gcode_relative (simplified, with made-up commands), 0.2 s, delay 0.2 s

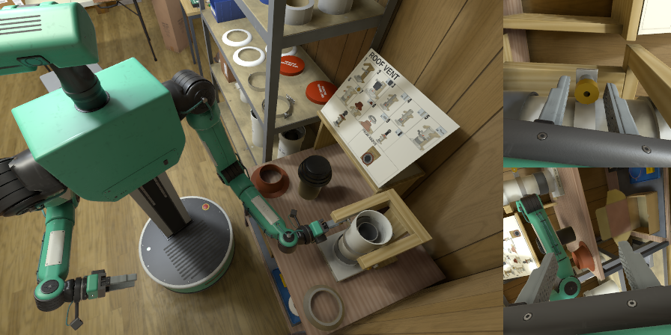R 287 -219 922, 38 81 -44, -22 -38 -90, 68. L 598 453 913, 35 94 0, 12 -5 99, 38. Base. Camera 665 -17 1813, -43 35 -83, 65 76 -1

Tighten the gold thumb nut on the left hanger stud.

T2 G91 G1 X0.0 Y0.0 Z0.0 A0.0 B0.0 C0.0 S12.2
